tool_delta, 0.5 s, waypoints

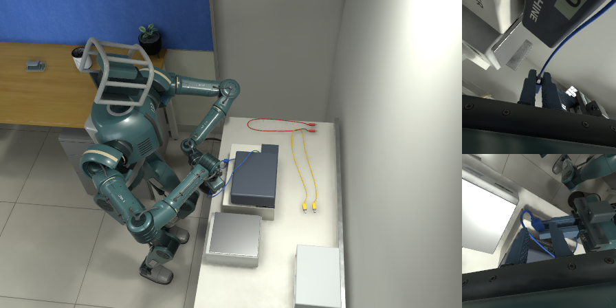R -136 1448 970, -5 98 21, -61 -20 77, 33. L -126 1494 998, 51 15 -85, 42 -90 10, 11. Base. Camera 1680, -3 79 61, 100 4 0

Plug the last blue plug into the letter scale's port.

R500494518489500480500 L500500500500500500489 B500500500
